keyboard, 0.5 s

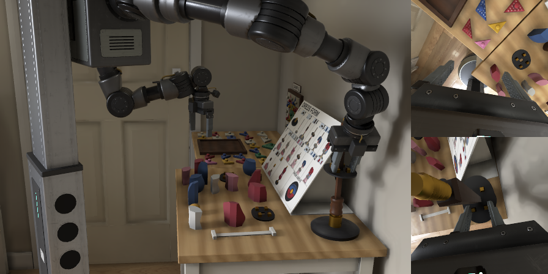R 360 366 1058, -3 91 42, 100 1 7, 37. L -15 414 1610, 0 100 0, 53 0 -85, 110. Base. Camera 556, 0 26 96, 100 -1 0

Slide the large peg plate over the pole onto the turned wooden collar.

R> f61 x9
